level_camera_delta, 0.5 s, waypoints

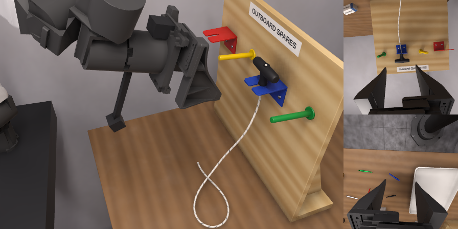R 68 563 35, 1 100 -1, -29 1 96, 75. L 46 334 441, 89 31 33, -35 1 94, 75. Camera 644, -1 68 74, 100 1 0

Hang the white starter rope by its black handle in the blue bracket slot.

L496500499500500500500
